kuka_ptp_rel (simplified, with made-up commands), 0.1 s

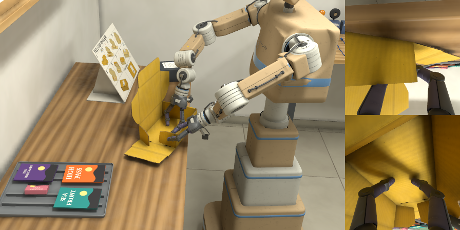R joints 70 3 -96 66 -56 -23 18, 450 -31 19, 25 20 -95, -62 79 0, 36, tips 0 -25 145, 0 27 146. L joints 69 18 -129 99 14 -69 20, 465 102 48, 81 -14 -57, 15 99 -3, 0, tips 0 20 144, 0 5 141. Torso joints 557. Base. Camera 596 1700 1048, -7 -87 -49, -100 7 3

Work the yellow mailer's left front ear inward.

R: PTP_REL {A1 0.00, A2 -0.12, A3 -0.02, A4 -0.25, A5 0.02, A6 0.10, A7 -0.09}
R: GRIP(57.1)
R: SET_thumb({thumb_x 0.0, thumb_y -1.3, thumb_z 0.0})
L: PTP_REL {A1 -0.82, A2 -0.68, A3 -1.10, A4 -1.83, A5 1.70, A6 0.80, A7 0.17}
